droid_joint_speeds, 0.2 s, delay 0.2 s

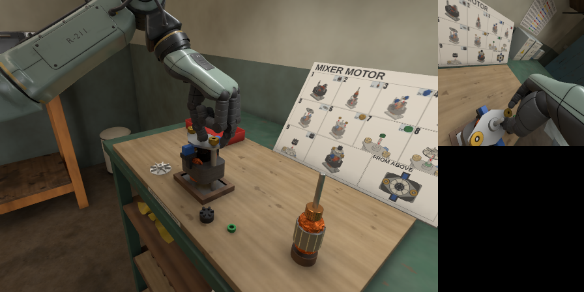R joints -18 19 101 -31 -97 47, 647 82 159, 0 0 -100, 76 -65 0, 13, tips 20 34 149, 20 79 150, 8 52 89, -13 48 80. Torso joints 726. Camera 524 -346 350, 27 86 -43, 96 -29 2

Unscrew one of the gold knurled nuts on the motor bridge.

[0.01, -0.01, 0.01, 0.03, 0.03, -0.06, 0.98, -0.001, 0.007, 0.000, 0.004, -0.011, 0.000, 0.000, 0.000, 0.000, 0.000, 0.000, 0.000, 0.000]
